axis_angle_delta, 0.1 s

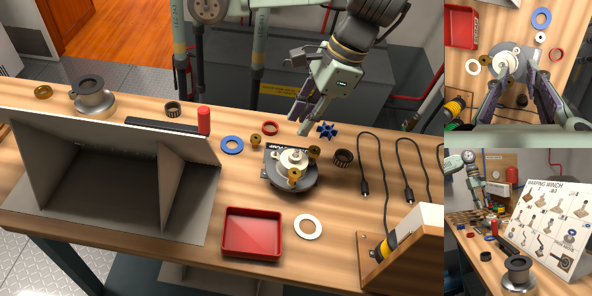R 612 268 138, 12 -23 -96, -97 -21 -7, 30. Base. Camera 1083 185 587, -63 -10 -77, -18 98 2

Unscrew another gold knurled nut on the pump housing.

position: 0.6 1.0 0.1; rotation: 0.24 -0.12 -0.96 29.6
base: 0.0 0.0 0.0
